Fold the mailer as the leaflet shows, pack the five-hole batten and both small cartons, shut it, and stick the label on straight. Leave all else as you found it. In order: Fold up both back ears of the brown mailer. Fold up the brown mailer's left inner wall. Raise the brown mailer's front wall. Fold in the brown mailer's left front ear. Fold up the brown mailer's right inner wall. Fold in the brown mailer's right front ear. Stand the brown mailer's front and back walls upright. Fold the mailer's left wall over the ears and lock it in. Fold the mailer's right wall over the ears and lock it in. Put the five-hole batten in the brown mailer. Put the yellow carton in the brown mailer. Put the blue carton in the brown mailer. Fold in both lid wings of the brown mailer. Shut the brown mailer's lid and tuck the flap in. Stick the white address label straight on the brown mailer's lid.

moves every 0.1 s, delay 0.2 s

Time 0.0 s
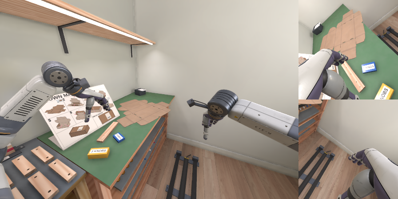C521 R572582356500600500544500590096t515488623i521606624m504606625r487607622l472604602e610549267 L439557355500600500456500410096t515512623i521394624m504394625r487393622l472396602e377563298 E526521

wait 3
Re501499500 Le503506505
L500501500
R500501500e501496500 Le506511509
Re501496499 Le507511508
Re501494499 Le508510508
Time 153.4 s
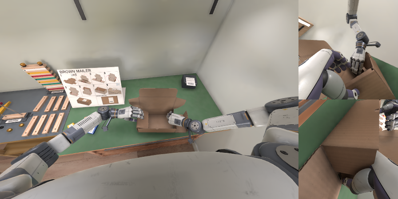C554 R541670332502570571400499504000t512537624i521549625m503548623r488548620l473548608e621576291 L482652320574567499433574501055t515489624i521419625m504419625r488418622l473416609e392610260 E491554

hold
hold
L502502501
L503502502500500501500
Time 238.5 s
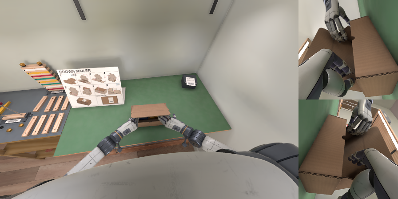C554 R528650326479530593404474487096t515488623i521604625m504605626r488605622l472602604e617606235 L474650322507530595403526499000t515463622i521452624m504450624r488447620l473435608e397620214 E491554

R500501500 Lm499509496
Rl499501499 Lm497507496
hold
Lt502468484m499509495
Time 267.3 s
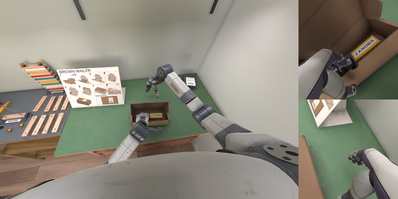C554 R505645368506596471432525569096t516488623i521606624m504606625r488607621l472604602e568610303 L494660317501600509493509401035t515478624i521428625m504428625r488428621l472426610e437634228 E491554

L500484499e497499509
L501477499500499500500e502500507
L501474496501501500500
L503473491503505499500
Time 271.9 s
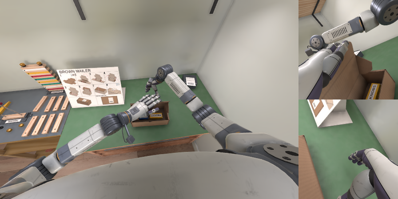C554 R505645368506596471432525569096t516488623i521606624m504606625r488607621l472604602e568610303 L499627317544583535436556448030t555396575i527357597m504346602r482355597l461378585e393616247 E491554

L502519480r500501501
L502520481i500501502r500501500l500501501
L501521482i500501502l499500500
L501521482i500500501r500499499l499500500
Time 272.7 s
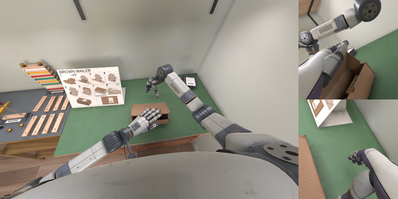C554 R505645368506596471432525569096t516488623i521606624m504606625r488607621l472604602e568610303 L500641303544583535436556448030t555396575i527357597m504346602r482355597l460376584e394620230 E491554

L500506497i500498497
L500503499i500497496
Li500497495
hold
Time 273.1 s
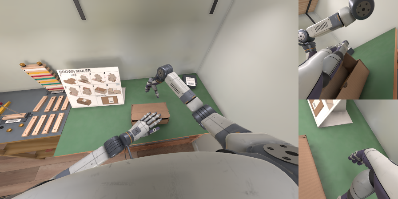C554 R505645368506596471432525569096t516488623i521606624m504606625r488607621l472604602e568610303 L500646300544583535436556448029t555396575i527359600m504346602r482355597l460377585e395620225 E491554

Li499497495
Li499498495
Li499498495
Li500499497
Li501500501
R500500496 L500504499i500502504
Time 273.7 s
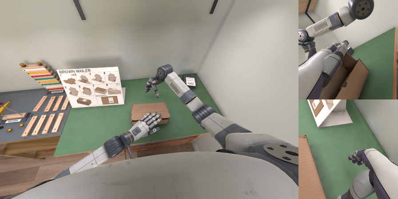C554 R505645368506596471432525569096t516488623i521606624m504606625r488607621l472604602e568610303 L500646300544583535436556448030t555396575i526357596m504346602r482355597l460377585e395620225 E491554

R500500491 L500508498i500501502
R500500483500499500500 L501515496l501501500
R500500477 L501520494500499500500
R499502474499499499500 L501524494
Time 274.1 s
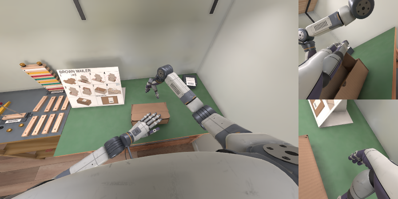C554 R505645367506596471432525569096t516488623i521606624m504606625r488607621l472604602e568611302 L500647300544583535436556448030t555396575i527357597m504346602r482355597l460377585e395620225 E491554

R499504475498500498500 L501524494l500499499
R499507478497502497500 L501523495l499498499
R499510480496503496500 L500523495
R498511482496504495500 L500521496l499501502
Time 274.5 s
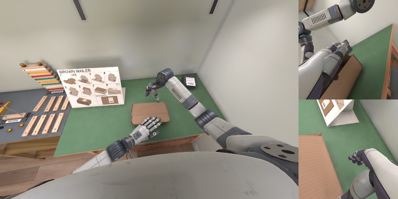C554 R505645358508595471432526568096t516488623i521606624m504606625r488607621l472604602e571614298 L501655298543583536436556448030t555396575i527356596m504346602r482355597l461378585e397621221 E491554

R498510483496504495500 L500519497l500501502
R498509486497504495500 L500515497i500500501l500501500
R499506491497503497500 L500510498l500501501
R499503496 L500506499l500501501
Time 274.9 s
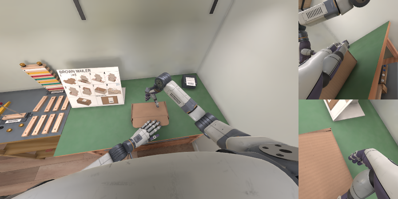C554 R504649350512593466437534570096t516488623i521606624m504606625r488607621l472604602e571616294 L501663295543583536436556448030t555396575i527356597m504346602r482355597l460376585e399622218 E491554

Li500499499
Li500498498
Ll500499498
hold
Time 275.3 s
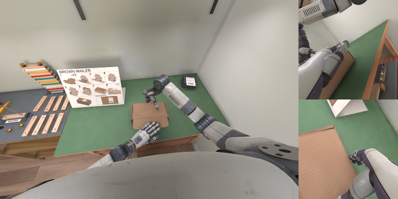C554 R504651347513592463440537571096t516488623i521606624m504606625r488607621l472604602e571617294 L501666295543583536436556447030t555396575i527356597m504346602r482355597l460379587e400622218 E491554

Ll500499497
Ll500499497
Ll499498496
R501500500501500500500i500498500 Ll499497495
R501501500502499501500i500496501 Ll499497494
R502502499503497504500i499495502 Ll499496493
R504504499505495507500i499494502 Ll499496493
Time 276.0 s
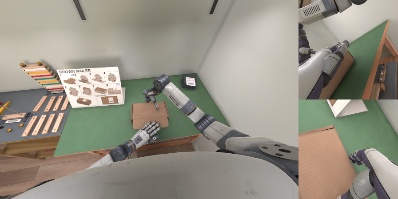C554 R504651347513592464440536571096t516488623i521605624m504606625r488607621l472604602e571617294 L501666295543583536436556447031t555396575i527356596m504346602r482355597l460378586e400622218 E491554

R505505499507495509500i500493502 Ll499496492
R505506499508495509500i500494502 Li500500499l499497493
R504506499508497509500i500495501 Li500501501l500498497
R503505499506498507500i500495501 L500500500i499500500l500501501
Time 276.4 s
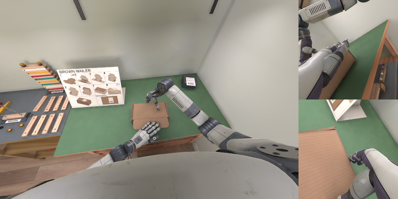C554 R505652347506596471433525570096t516488623i520600625m504606625r488607621l472604602e575619290 L501666295543583536436556447031t555396575i527355596m504346602r482355597l460375582e400622218 E491554

R502504498504500505500t499500500 Li499500500
Li500498498
Rt498503501i501498500 Li501498497l500499499
Ri501499500 Ll500499499
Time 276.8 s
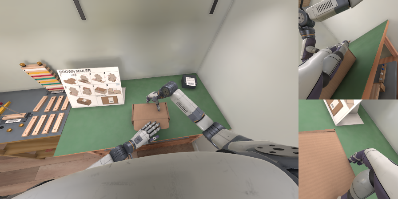C554 R506654347498598479430514570096t516486622i520597626m504606625r488607621l472604602e580620284 L501666295543583536436556447030t555396575i526358599m504346602r482355597l460377585e400622218 E491554

Rt498504501 Li500499499l500499498
Ri500497501 Li500501500
Rt498504501 Li500501501l500499498
Rt498505501i500497501 Ll500499499
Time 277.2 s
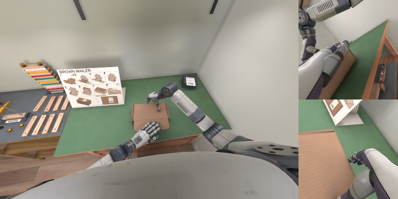C554 R506654347498598479430514570096t516486622i521597626m504606625r488607621l472604602e580621284 L501666295543583536436556447031t555396575i527355596m504346602r482355597l460377585e400622218 E491554

Ri501498500 Ll499498498
Ri501499500
Rt498505501 Ll499498498
Rt497505501i500498501
Rt497506501
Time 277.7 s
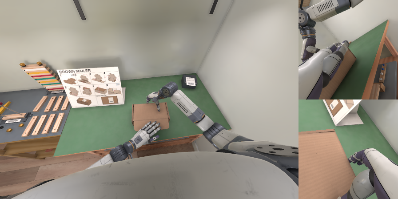C554 R506654347498598479430514570096t516487622i521597626m504606625r488607621l472604602e580621284 L501666295543583536436556447030t555396575i527356597m504346602r482355597l460377585e400622218 E491554

Ri500498501 Ll501501501
Ri500499500
hold
Ri500500499
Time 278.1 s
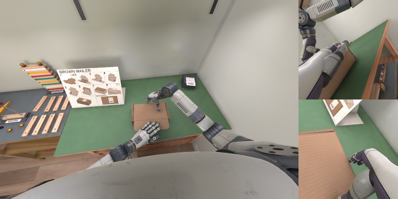C554 R506654347498598479430514570096t515489623i521597627m504606625r488607621l472604602e580621284 L501666295543583536436556447030t555396575i527356597m504346602r482355597l460376584e400622218 E491554

Ri500501499
Rt499502500
hold
Ri500499501
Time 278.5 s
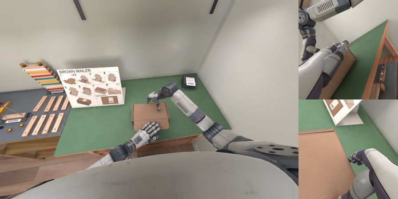C554 R506654347498598479430514570096t515490623i521598626m504606625r488607621l472604602e580621284 L501666295543583536436556447030t555396575i527356597m504346602r482355597l460377585e400622218 E491554

Ri500498501
Ri500502500
Rt500502500i501505499
Ri501506498
Ri500504499
Rt500503501i500502499
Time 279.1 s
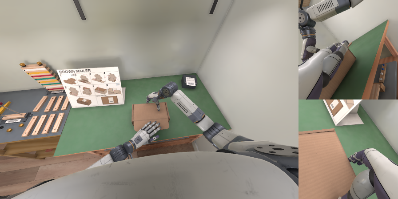C554 R506654347498598479430514570096t515490623i521601626m504606625r488607621l472604602e580621284 L501666295543583536436556447030t555396575i527356597m504346602r482355597l460377585e400622218 E491554

hold
hold
hold
Rt501502501 L500494500
L500487501
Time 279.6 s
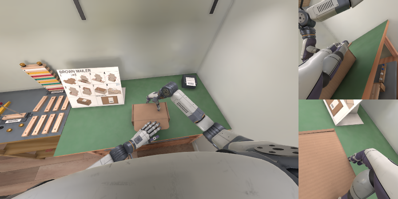C554 R506654347498598479430514570096t515490623i521602626m504606625r488607621l472604602e580621284 L501666295543583536436556447030t555396575i527356597m504346602r482355597l460377585e400622218 E491554

Rt501502500 L499479504498496501500
L498474508496492502500
L496473513493487504500
L494475517492483505500e532513484
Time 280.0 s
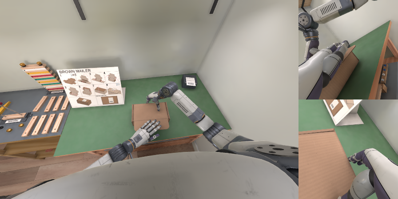C554 R506654347498598479430514570096t515490623i521601626m504606625r488607621l472604602e580621283 L501661296542584536437555445030t555396575i527356597m504346602r482355597l460377585e400622217 E491554

Rt501503501 L493478520490479506500e543516485
L492479521490478507500
L492478522489477507500
L492479521489478507500
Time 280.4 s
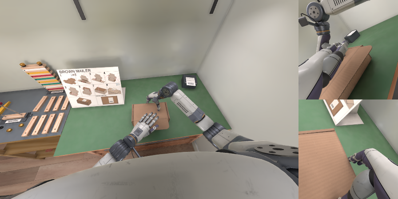C554 R506654347498598479430514570096t515490623i521601626m504606625r488607621l472604602e580621284 L498651302528590533449543425030t555396575i527356597m504346602r482355597l460377585e411627211 E491554

L492479521489479506500e547513521
Rt501502501 L493481520491480506500e532510535
L494485516493484505500e520507535
Rt500501500 L496490511495489504500e514504527
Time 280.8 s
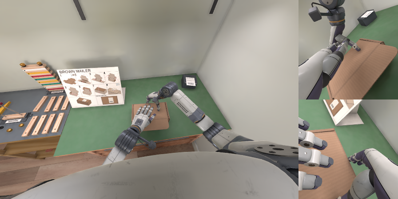C554 R506654347498598479430514570096t515491623i521601626m504606625r488607621l472604602e580621284 L494643310511596525471528408030t555396575i527356597m504346602r482355597l460377585e431632214 E491554

Rt500502500 L498495506497494502500e508501515
hold
R500501500 L500500500
hold
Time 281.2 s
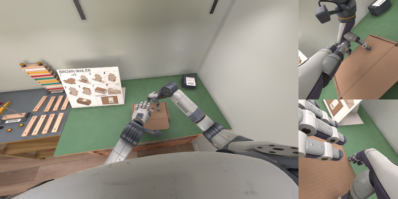C554 R506654347498598479430514570096t515490623i521601626m504606625r488607621l472604602e580621284 L492639314504598521483521404030t555396575i527356597m504346602r482355597l460377585e437634224 E491554

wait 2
Lt508504502i499503504m500501501
Lt522527517i497513514m500510510r501504504l500501501
Lt518556535i495526522m500522517r502512512l502504505
Lt488581545i496527520m500537520r504525519l506508509
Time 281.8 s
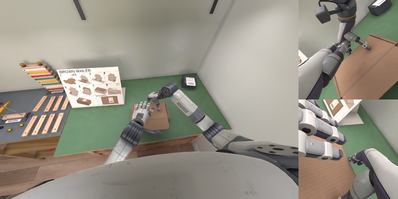C554 R506654347498598479430514570096t515490623i521601626m504606625r488607621l472604602e580621284 L492639314504598521483521404031t557397575i527357597m504347602r482355597l460377585e438634224 E491554

Lt442589532i497524513m500536513r504527518l510515514
Rt500503501 Lt448561515i499514507r503522511l508512510
Lt464533499r502515505l504506505
Lr501508502l502505504
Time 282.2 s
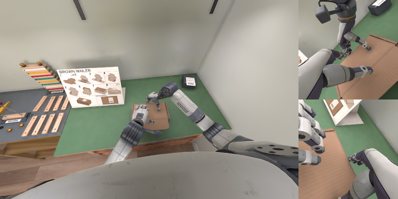C554 R506654347498598479430514570096t515490623i521602626m504606625r488607621l472604602e580621284 L492639314504598521483521404078t553479624i522388622m504384624r486379616l467385594e438634224 E491554

Rt500502501 Lt493505498
Rt500502500
hold
hold
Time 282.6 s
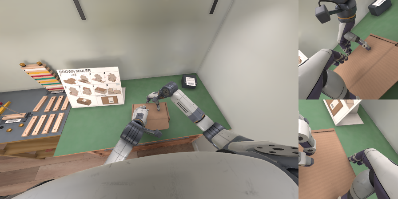C554 R506654347498598479430514570096t515490623i521602626m504606625r488607621l472604602e580621284 L492639314504598521483521404096t517512623i521394624m504393625r488393621l471395602e438634224 E491554

R500501500 L500501502499498500500
R501501499 L501502504498495500500e505501508
R502501498 L502504508496491500500e508501517
R503501497 L503506512494486500500e512500524
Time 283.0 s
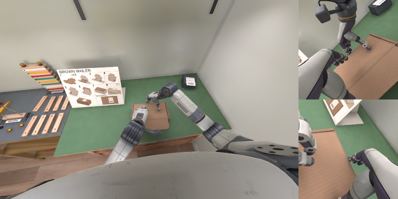C554 R506654347498598479430514570096t515490622i521602626m504606625r488607621l472604602e580621284 L492640314503598520485520403096t515512623i521394624m504393625r488393622l472396602e438634224 E491554

R503502497 L505510513494485500500e511499525
R503502497t501501501 L507512512497487501500e506499522
L507516507503491501500e493499513
R502501498 L505519502508495501500e485500500
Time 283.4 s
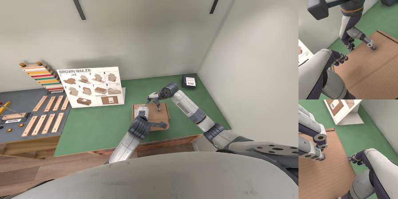C554 R507654346498598479430514570096t516491623i521602625m504606625r488607621l472604602e581621283 L494643318501599513502513401096t515512623i521394624m504393625r488393622l472396602e442635232 E491554

R501501499 L503521499513498501500
L502520498516500501500
L501517499517501501500
Rt499501500 L500516501517501502500
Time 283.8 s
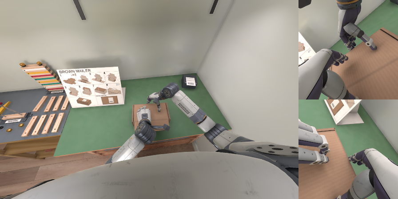C554 R507654346498598479430514570096t516492623i521602625m504606625r488607621l472604602e582621282 L496650320498597525508525404096t515513622i521394624m504393625r488393622l472396602e438634233 E491554

L500514498512500501500t501498501
L500512492
Ri500504499 L501507486500500500500
R500501500499499499500 L501501483495500500500t502501500
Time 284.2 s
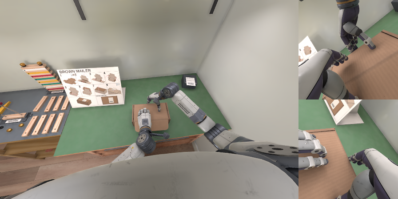C554 R507654346498598479430514570096t516492623i521602625m504606625r488607621l472604602e582621283 L496654319497590543507543410096t514511623i521394624m504393625r488393622l472396602e433634226 E491554

R499500501497499497500 L501493486491500500500e503500497
R499498501496500495500 L500486491488500499500t501502499e508501504
R499497502496500495500t499499500 L500483496489500499500e510501508
R499497501497500496500t500496500 L500485498490500499500
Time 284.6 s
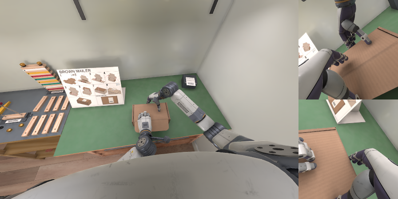C554 R507654346502597476430519569096t515492623i521606624m504606625r488607621l472604602e580620285 L496652313497594533507533406096t516511623i521394624m504393625r488393622l472396602e434634225 E491554

Rt500496500 L500491499
Rt500496499 L500496500497500500500
R500500500
Lt499500500
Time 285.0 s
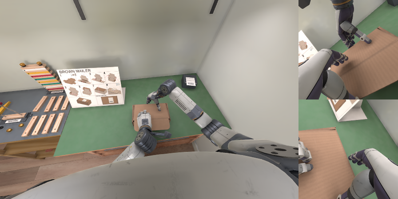C554 R507653346506596473431523568096t515488623i521606624m504606625r488607621l472604602e579619287 L496648312498597525508525403096t516512623i521394624m504393625r488393622l472396602e437634226 E491554

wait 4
Rt500501500
hold
L501499501497501500500
R500500500499500500500 L501498503495502500500
R500500500499500499500 L501497506496502499500
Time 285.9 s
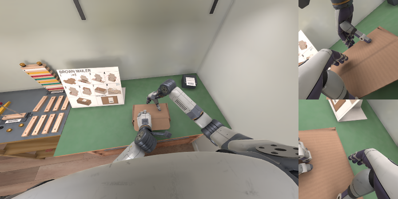C554 R507653346506596473431523568096t515487622i521606624m504606625r488607621l472604602e579619287 L496648312498597524508524403096t515512623i521394624m504393625r488393622l472396602e437634227 E491554

R501499500497500498500 L500498507
R501498499496500495500 L500498506501500500500
R501496499494500494500 L500498506503500501500t501498501
R500496500494500493500 L500498505504500500500
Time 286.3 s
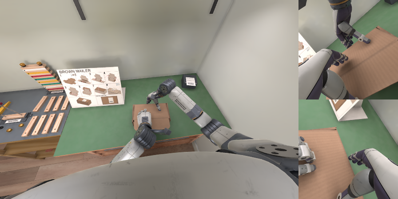C554 R507653346507596471431525568096t515488623i521606624m504606625r488607621l472604602e578619288 L496648314499598519506519402096t514514622i521394624m504393625r488393622l472396602e439634229 E491554

R499496500494500493500i500498501 L499498506504500500500
R498497500494499494500 L499498506504500500500t501495502
R498497501494499495500i501495502 L499498507504500501500
R499498501495499496500i502494502 L499499507504500500500t501491503
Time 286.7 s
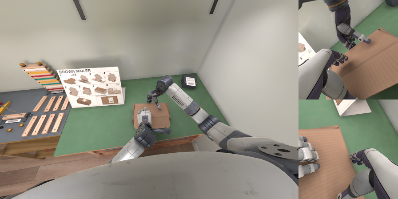C554 R508651346515592464434537566096t515488623i520609623m504606625r488607621l472604602e575617293 L496647316499597523506523403096t515517621i521394624m504393625r488393622l472396602e438634230 E491554

R498498500496499496500i503493503 L499499508503500500500t501489504
R498498499496498496500 L499499508t501488504
R498499499496498496500i504490504 L499499508502499500500t501487504
R499500499i504488505 L499499507t501485505
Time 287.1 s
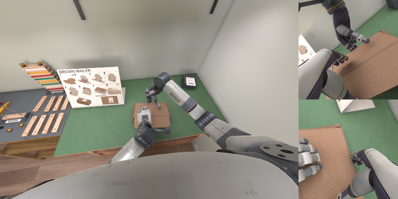C554 R508650346521589458436545563096t515488622i519611622m504606625r488607621l472604602e571615297 L496646318499596527505527404096t515519621i521394624m504393625r488393622l472396602e437634230 E491554

R499500498497499499500i505487505 Lt501484505
Ri505487505 Lt501483505
Ri505485505 L500500503501500500500t501482505
Ri506485505 Lt501482505
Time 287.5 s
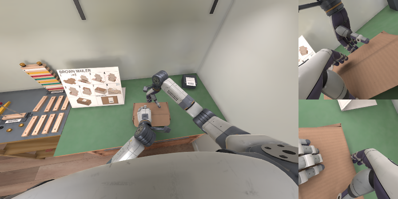C554 R507649347524586456438549561096t515488623i519611622m504606625r488607621l472604602e569613299 L496646319499596528506528404096t515518621i521394624m504393625r488393622l472396602e438634232 E491554

Ri506485505 Lt500484504
hold
hold
hold
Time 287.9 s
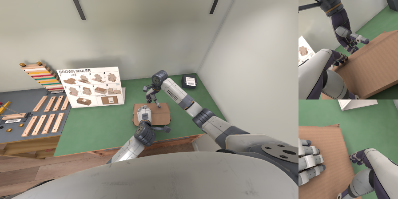C554 R507649347524586455438550561096t515488622i522606624m504606625r488607621l472604602e569613299 L496646320499596528505528404096t516510624i521394624m504393625r488393622l472396602e438634232 E491554

Ri502492502 Lt501491502
Lt501492501i499501500m499501500
R499500498499499500500i501494502 L499501503t501493501
R499499499499500499500i501497501 L500501505501500500500t501494501m499502501
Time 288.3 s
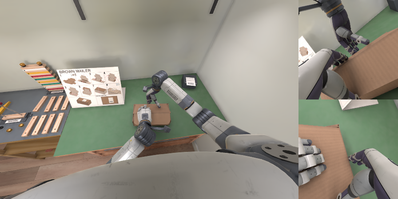C554 R507649346525586455438550561096t515488623i523602626m504606625r488607621l472604602e569613299 L496646320499596529505529404096t515508624i521394624m504393625r488393622l472396602e438634232 E491554

R499499500498501498500i501499500 L500502508t501495501
R499498501497502497500i502499500 L501502510501501500500t501497501
R499498501496502497500i502499500 L501501512501501500500t501498500
R500498501496502497500i502500500 L501501513502501500500t501498500
